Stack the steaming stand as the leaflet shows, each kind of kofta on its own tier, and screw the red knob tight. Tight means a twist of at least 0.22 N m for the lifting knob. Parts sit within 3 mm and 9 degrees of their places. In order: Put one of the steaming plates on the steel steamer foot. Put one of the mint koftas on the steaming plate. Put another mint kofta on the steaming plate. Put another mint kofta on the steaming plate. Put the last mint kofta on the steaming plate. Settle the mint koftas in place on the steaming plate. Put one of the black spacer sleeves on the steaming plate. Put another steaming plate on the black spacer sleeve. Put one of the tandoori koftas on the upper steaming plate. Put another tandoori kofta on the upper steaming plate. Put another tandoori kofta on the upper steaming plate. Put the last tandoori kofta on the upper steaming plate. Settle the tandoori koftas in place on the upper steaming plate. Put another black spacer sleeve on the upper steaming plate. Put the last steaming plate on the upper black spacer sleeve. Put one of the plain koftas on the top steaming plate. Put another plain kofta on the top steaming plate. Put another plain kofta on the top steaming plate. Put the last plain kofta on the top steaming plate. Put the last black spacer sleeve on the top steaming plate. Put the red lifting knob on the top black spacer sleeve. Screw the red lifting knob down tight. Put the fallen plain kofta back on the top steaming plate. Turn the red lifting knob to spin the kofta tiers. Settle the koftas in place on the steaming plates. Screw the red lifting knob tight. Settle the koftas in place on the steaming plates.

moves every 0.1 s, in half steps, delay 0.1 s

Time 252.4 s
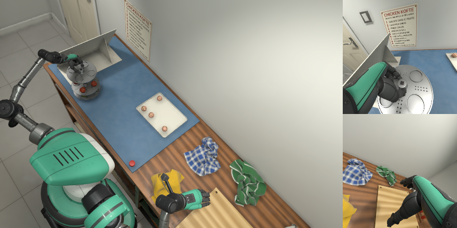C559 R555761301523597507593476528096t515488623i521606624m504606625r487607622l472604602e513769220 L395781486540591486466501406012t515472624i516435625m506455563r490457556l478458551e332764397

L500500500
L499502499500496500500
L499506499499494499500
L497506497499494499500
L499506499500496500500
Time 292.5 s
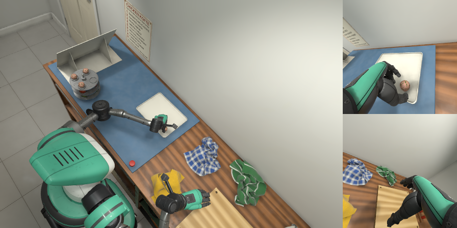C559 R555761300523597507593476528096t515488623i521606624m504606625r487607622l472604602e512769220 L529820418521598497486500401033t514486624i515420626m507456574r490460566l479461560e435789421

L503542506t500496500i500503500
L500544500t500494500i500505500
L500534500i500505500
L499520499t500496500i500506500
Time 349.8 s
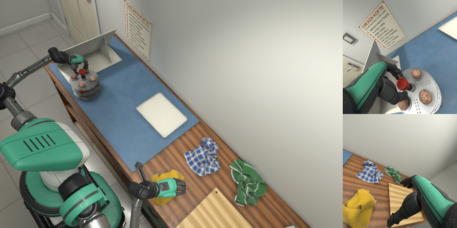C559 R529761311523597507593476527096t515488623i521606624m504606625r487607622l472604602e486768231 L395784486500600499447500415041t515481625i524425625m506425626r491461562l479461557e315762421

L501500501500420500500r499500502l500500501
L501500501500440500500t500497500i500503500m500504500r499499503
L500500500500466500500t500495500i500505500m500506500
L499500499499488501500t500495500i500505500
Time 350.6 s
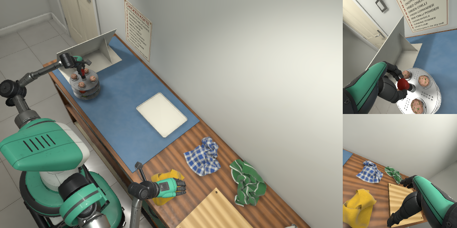C559 R529761311523597507593476527096t515488623i521606624m504606625r487607622l472604602e486768231 L396784486500600500504500400031t516477625i524431625m506432626r490459566l479461560e323768430

L500500500500560500500t500486496i499505498m500506497e463480464
L500500500500580500500r500500497
L500500500501592499500t500486497i499507499m500508498r500500497l501500498
L500498500501594499500l501500498
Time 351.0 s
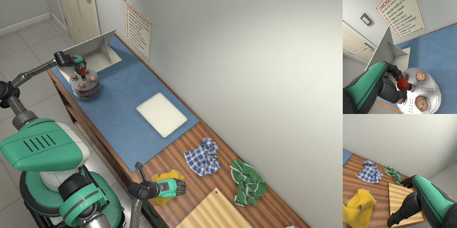C559 R529762311523597507593476527096t515488623i521606624m504606625r487607622l472604602e486769231 L396784486500600500467499405028t516475624i523432625m506432625r490460563l479461557e317764424

L500498500501596499500t499487497r500500497l500500498
L500498500501596499500r500500497l500500498
L500498500501594499500
L500498500500594500500r500499497l500499498
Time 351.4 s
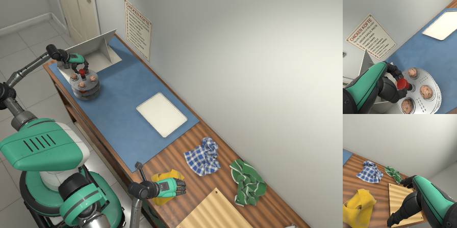C559 R529761311523597507593476528096t515488623i521606624m504606625r487607622l472604602e486769231 L396784486500600500417500445028t516475624i523432625m506432625r490460560l479461554e315764422

L499498501500594500500
L499498501501592499500
L499498501503576500500r500499499l500499499
L500498500501554501500
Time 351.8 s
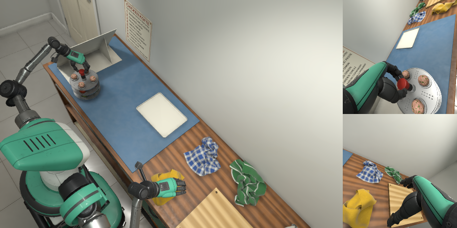C559 R529761311523597507593476528096t515488623i521606624m504606625r487607622l472604602e486769231 L396784486501600499400501506028t516475624i523432626m507432626r490459557l478460552e325769431

L500498500501530501500
Lt498487497r500499499l500499499
hold
hold
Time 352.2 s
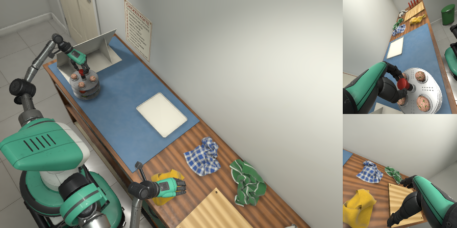C559 R529761311523597507593476528096t515488623i521606624m504606625r487607622l472604602e486769231 L396784486501600500405501532027t516475624i523432626m507433626r490458557l478459551e332772436

L499498501499490501500t499493499i500503499m500504499
L499500501499476501500t501500500i500499500m500501500l500501501
L499500499500448500500t500501500m500499500r500501501
L499500499500420500500t500502500i499498500m500499500
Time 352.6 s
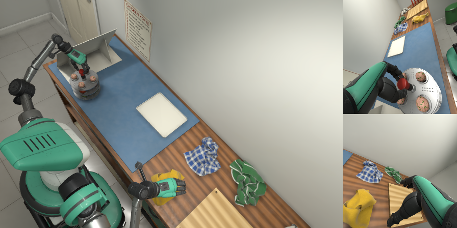C559 R529761311523597507593476528096t515488623i521606624m504606625r487607622l472604602e486769231 L396784486500600499403500525029t516475624i524432626m507432626r490458556l478458551e330771435

L499500499500406500500t501502500i500498500m500498500
L499500499499402499500t501502500i500497500m500497500e443472446
L501500499499402499500t500504500i500495500m500494499r500500502l501501502
L501500499500402497500t499503500i500496500l501501504
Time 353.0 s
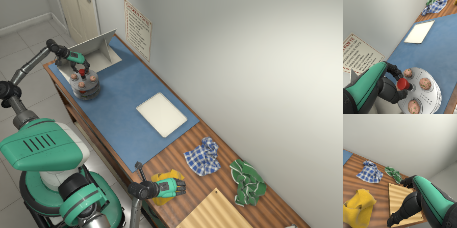C559 R529761311523597507593476528096t515488623i521606624m504606625r487607622l472604602e486768231 L395784486499600499406499467034t516478624i523429626m507429626r490459557l478459552e318765425

L501502499500404500500m500497500r500501506l501501503
L500500500500404500500r500501504l501502503
L500500500500402500500l501502503
L500500500500406500500m500501500r500500502
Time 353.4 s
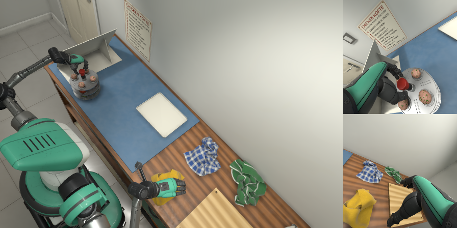C559 R529761311523597507593476527096t515488623i521606624m504606625r487607622l472604602e486768231 L396784486500600499447500415041t516481624i523425626m507425626r491460562l479461555e315762421

L501500501500420500500
L501500501500440500500t499497500i500504500m500504500r500500503l500499502
L500500500499468501500t499495500i500506500m500506500
Lt500495500i500506500m500506500
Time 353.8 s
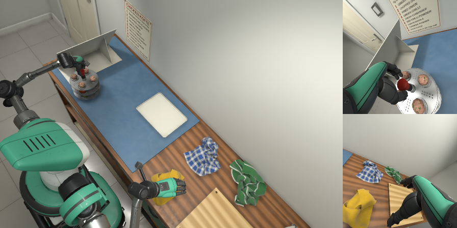C559 R529762311523597507593476528096t515488623i521606624m504606625r487607622l472604602e486768231 L396784486501600501500501400040t515480624i523425626m507426626r491460564l479462558e322767428

Lt500495500i500506500m500505500
L499500499500506500500t500497499i500501499m500501499
L500500500500518500500t500493498i500503499m499503498r499500498l500499498
L500500500500534500500t501488497i499505498m499505497r500500497
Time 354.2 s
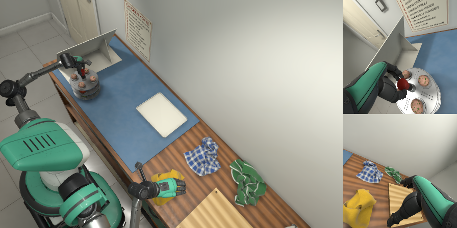C559 R529761311523597507593476528096t515488623i521606624m504606625r487607622l472604602e486768231 L396784486500600500503500400030t515477625i524432626m507431626r491460566l479461559e323767429

L500500500500560500500t501487497i499506499m500506498l501500497
L500500500500580500500t500486497i499506499r500500497l501500498
L500498500501592499500t500487497r500500497l501500498
L500498500501594499500i500507498m500506498l500500498
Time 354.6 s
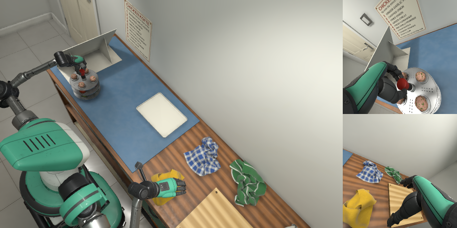C559 R529761311523597507593476528096t515488623i521606624m504606625r487607622l472604602e486768231 L396784486500600500467499406028t516475624i523432625m506432625r490460563l479461556e317762423

L500498500501594499500r500500497l500500498
L500498500501594499500l500500498
L500498500501594499500
L500498500501594499500t499488497r500499498l500499498
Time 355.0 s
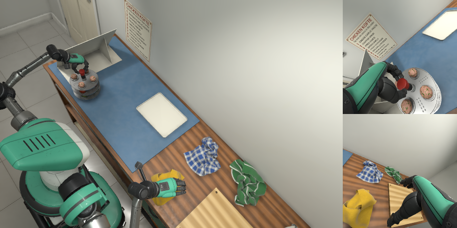C559 R529761311523597507593476528096t515488623i521606624m504606625r487607622l472604602e486768231 L396784486500600500417500444028t516475624i524432625m506432625r490460559l479460554e315763421

L500498500500594500500
L500496500500592500500
L500498500500576500500r499499499l500499499
L500498500503554500500t500491498i499505499m500505499
